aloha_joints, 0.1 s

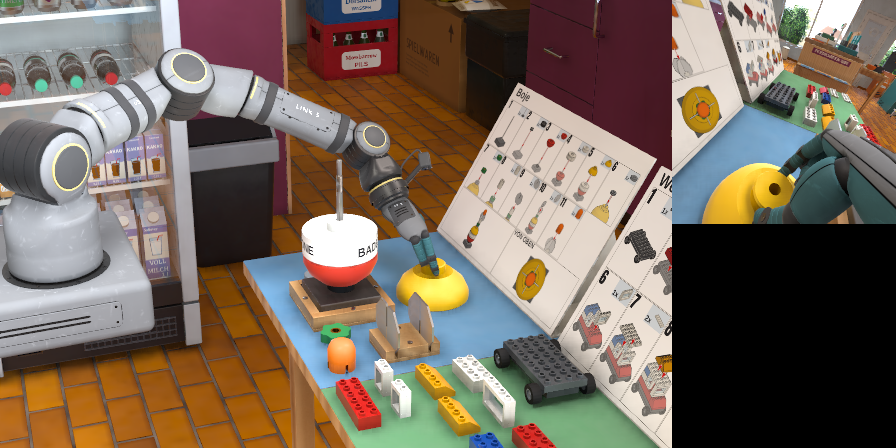R joints 144 -75 130 65 6 50 124, 631 -37 58, 40 -9 -91, -21 -98 0, 22, tips 13 13 104, 12 59 105, 6 37 59. Torso joints 517. Base. Camera -53 -1454 805, 32 86 -40, 94 -35 -1
[2.510, -1.309, 2.264, 1.128, 0.111, 0.877, 2.169, 0.28, 0.013, 0.013, 0.104, 0.012, 0.059, 0.105, 0.006, 0.037, 0.059, 0.517, 0.000, 0.000, 0.000]

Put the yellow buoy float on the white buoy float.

[2.508, -1.302, 2.262, 1.132, 0.110, 0.880, 2.166, 0.10, 0.014, 0.032, 0.101, 0.015, 0.041, 0.100, 0.006, 0.037, 0.057, 0.518, 0.000, 0.000, 0.000]
